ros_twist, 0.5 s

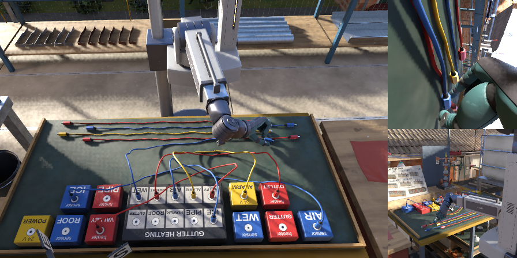R 522 250 33, 29 74 -61, -93 36 0, 8, tips 15 28 122, 15 67 123, 6 36 86, -9 31 78, -18 32 69. Base. Camera 1138 -63 849, -64 4 -77, 6 100 0

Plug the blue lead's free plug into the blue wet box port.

twist: {linear: {x: -0.001, y: 0.001, z: 0.076}, angular: {x: -0.03, y: -0.09, z: 0.00}}
gripper: {position: 0.008}
thumb: {thumb_x: 0.000, thumb_y: 0.000, thumb_z: 0.000}
index: {index_x: 0.001, index_y: -0.003, index_z: -0.001}
middle: {middle_x: -0.001, middle_y: 0.002, middle_z: 0.001}
ring: {ring_x: 0.000, ring_y: 0.000, ring_z: 0.000}
little: {little_x: 0.000, little_y: -0.001, little_z: -0.001}
cmd_vel: {linear: {x: 0.000, y: 0.000}, angular: {z: 0.000}}
